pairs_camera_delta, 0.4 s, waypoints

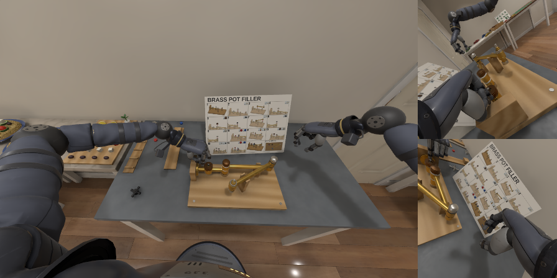R 375 28 556, 0 68 73, -58 -60 55, 22, tips 15 29 124, 23 66 126, 7 65 125, -10 40 66, -22 39 60. L -22 107 609, 30 74 60, -94 12 33, 0, tips 21 -44 80, 19 -41 122, 7 -44 74, -10 -40 66, -23 -39 60. Base. Camera 610, 0 -68 -73

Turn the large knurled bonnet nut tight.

R: position x=+1 y=+0 z=+2 rotation rx=-0.1 ry=+0.0 rz=+0.0 thumb thumb_x=+0 thumb_y=+0 thumb_z=+0 index index_x=+0 index_y=+0 index_z=+0 middle middle_x=+0 middle_y=+0 middle_z=+0 ring ring_x=+0 ring_y=+0 ring_z=+0 little little_x=+0 little_y=+0 little_z=+0 | L: position x=+39 y=-6 z=+13 rotation rx=+0.0 ry=+0.3 rz=-0.2 thumb thumb_x=-1 thumb_y=+0 thumb_z=+1 index index_x=-2 index_y=-10 index_z=+4 middle middle_x=+0 middle_y=+0 middle_z=+0 ring ring_x=+0 ring_y=+0 ring_z=+0 little little_x=+1 little_y=+0 little_z=+0 | base forward=+0 left=+0 turn_left=-0.1
